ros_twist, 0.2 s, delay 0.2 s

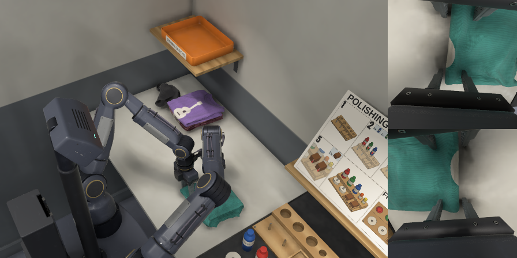R 534 60 19, 0 -16 -99, 0 99 -16, 47. L 410 64 19, 0 -15 -99, 0 -99 15, 45. Base. Camera -162 -773 1404, 40 57 -72, 83 -55 3

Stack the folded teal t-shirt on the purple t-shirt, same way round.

right_twist: {linear: {x: 0.001, y: -0.013, z: -0.002}, angular: {x: 0.00, y: 0.01, z: 0.00}}
right_gripper: {position: 0.033}
left_twist: {linear: {x: 0.001, y: -0.009, z: -0.001}, angular: {x: -0.01, y: 0.01, z: 0.00}}
left_gripper: {position: 0.035}
cmd_vel: {linear: {x: 0.000, y: 0.000}, angular: {z: 0.00}}
